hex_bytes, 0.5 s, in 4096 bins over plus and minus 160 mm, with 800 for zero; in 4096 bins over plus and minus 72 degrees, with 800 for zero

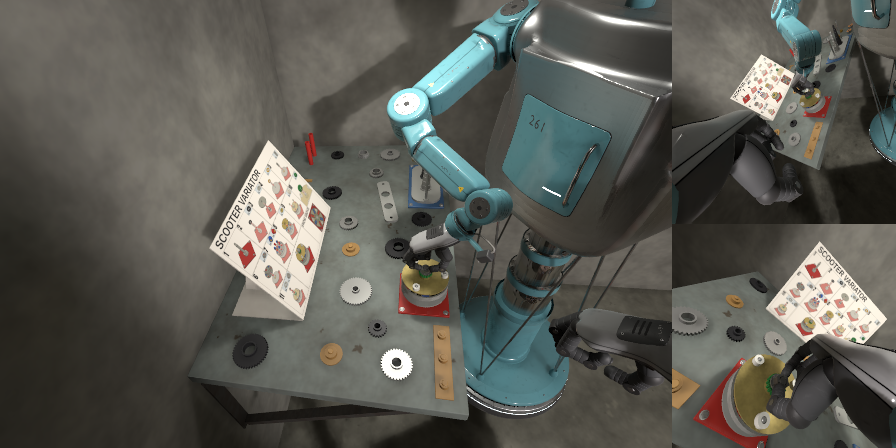R 131 658 512, -1 100 -1, -97 -1 26, 6, tips 19 31 107, 18 60 110, 6 45 63. L 269 474 194, 0 100 0, 71 0 -70, 14, tips 17 -27 106, 17 -68 108, 6 -44 74. Base. Camera 757, -8 69 72, 99 12 0

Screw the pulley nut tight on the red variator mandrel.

7F88038017F47FC8E3FFF800800800800800800800800800800800800800800800D85800800800800800800800800800800800800
